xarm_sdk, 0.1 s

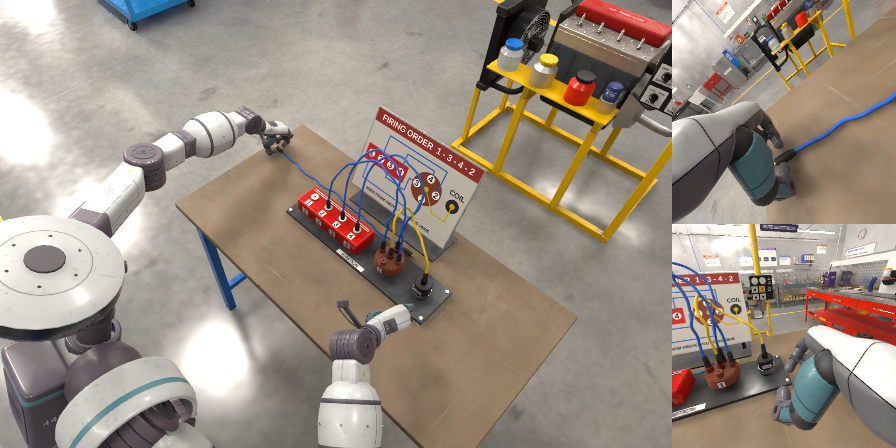R 701 -263 160, 40 44 -81, 85 -51 14, 15, tips 24 33 133, 26 83 136, 9 54 93. L 961 608 8, 2 10 -100, -100 -4 -3, 15, tips 24 -33 133, 26 -83 136, 9 -54 93. Base. Camera 173 -640 1369, 41 46 -79, 75 -66 0
right.set_servo_cartesian([700.8, -262.8, 159.5, 169.9, -35.0, 65.0])
right.set_gripper_position(109)
right.move_thumb(24.3, 33.1, 132.9)
right.move_index(25.5, 83.1, 135.6)
right.move_middle(8.7, 54.4, 93.0)
left.set_servo_cartesian([961.2, 608.2, 8.4, -178.4, 5.4, -87.5])
left.set_gripper_position(106)
left.move_thumb(24.0, -33.3, 133.3)
left.move_index(25.5, -82.8, 135.5)
left.move_middle(8.8, -54.4, 92.5)
base.move(0.0, 0.0, 0.0)

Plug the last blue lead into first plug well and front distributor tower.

right.set_servo_cartesian([700.7, -262.7, 159.7, 169.9, -35.0, 65.1])
right.move_thumb(24.8, 32.9, 133.5)
right.move_index(25.5, 83.3, 135.6)
right.move_middle(8.8, 54.2, 92.4)
left.set_servo_cartesian([961.2, 608.2, -2.6, -178.3, 5.3, -87.4])
left.set_gripper_position(105)
left.move_thumb(23.9, -33.2, 133.4)
left.move_index(25.4, -82.8, 135.5)
left.move_middle(9.1, -54.8, 92.4)
base.move(-0.2, 0.0, 0.0)
